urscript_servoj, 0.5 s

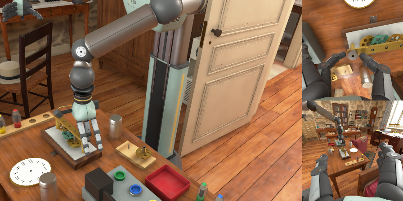R joints 5 59 12 91 -65 46 121, 536 -347 358, 41 91 -7, 91 -40 8, 126, tips 0 -75 145, 23 74 147, 0 74 147, -23 74 147. L joints 99 27 -132 71 -56 20 -147, 629 268 117, -1 -1 -100, -26 -97 1, 34, tips 0 27 145, 23 -103 129, 0 -25 147, -23 -103 129. Torso joints 817. Base. Camera 1090 978 791, -64 -57 -52, -71 70 10
servoj([0.0835, 1.0356, 0.2158, 1.5909, -1.1394, 0.8104, 2.1194]) # right
rq_move(0) # right
set_thumb([0.000, -0.075, 0.145]) # right
set_index([0.023, 0.074, 0.147]) # right
set_middle([0.000, 0.074, 0.147]) # right
set_ring([-0.023, 0.074, 0.147]) # right
servoj([1.7314, 0.4642, -2.3005, 1.2440, -0.9749, 0.3418, -2.5739]) # left
rq_move(186) # left
set_thumb([0.000, 0.027, 0.145]) # left
set_index([0.023, -0.103, 0.129]) # left
set_middle([0.000, -0.025, 0.147]) # left
set_ring([-0.023, -0.103, 0.129]) # left
set_torso([0.817])
set_base([0.000, 0.000, 0.0000])

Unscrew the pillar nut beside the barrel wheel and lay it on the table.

servoj([1.7319, 0.4663, -2.3000, 1.2466, -0.9737, 0.3395, -2.5728]) # left
rq_move(205) # left
set_thumb([0.000, 0.022, 0.145]) # left
set_index([0.023, -0.103, 0.128]) # left
set_middle([0.000, -0.020, 0.147]) # left
set_ring([-0.023, -0.103, 0.128]) # left
set_base([0.000, 0.000, -0.0002])
